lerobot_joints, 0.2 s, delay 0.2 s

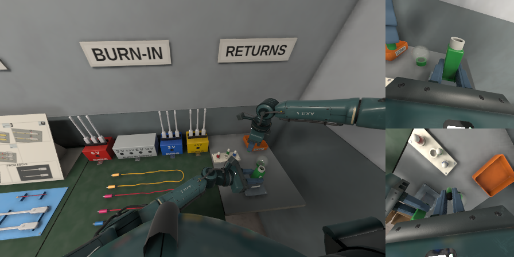R joints 96 58 -118 94 -88 66 -17, 467 -335 113, 0 1 -100, 79 -61 0, 13. L joints 31 -14 -67 53 -64 31 -98, 347 -318 76, -5 -99 -15, -100 5 0, 27. Torso joints 457. Base. Camera 112 -13 592, 73 -12 -67, -16 -99 0
{"right_j1.pos": 95.5, "right_j2.pos": 57.6, "right_j3.pos": -118.0, "right_j4.pos": 94.3, "right_j5.pos": -88.4, "right_j6.pos": 66.2, "right_j7.pos": -16.5, "right_grip.pos": 12, "left_j1.pos": 30.9, "left_j2.pos": -13.7, "left_j3.pos": -67.2, "left_j4.pos": 53.1, "left_j5.pos": -64.4, "left_j6.pos": 31.5, "left_j7.pos": -97.6, "left_grip.pos": 24, "t1.pos": 457.1, "forward.pos": 0.0, "left.pos": 0.0, "turn_left.pos": 0.0}

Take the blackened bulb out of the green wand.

{"right_j1.pos": 89.7, "right_j2.pos": 55.0, "right_j3.pos": -118.6, "right_j4.pos": 90.4, "right_j5.pos": -90.1, "right_j6.pos": 60.8, "right_j7.pos": -0.7, "right_grip.pos": 8, "left_j1.pos": 30.9, "left_j2.pos": -13.7, "left_j3.pos": -67.2, "left_j4.pos": 53.1, "left_j5.pos": -64.4, "left_j6.pos": 31.5, "left_j7.pos": -97.7, "left_grip.pos": 19, "t1.pos": 457.2, "forward.pos": 0.0, "left.pos": 0.0, "turn_left.pos": 0.0}
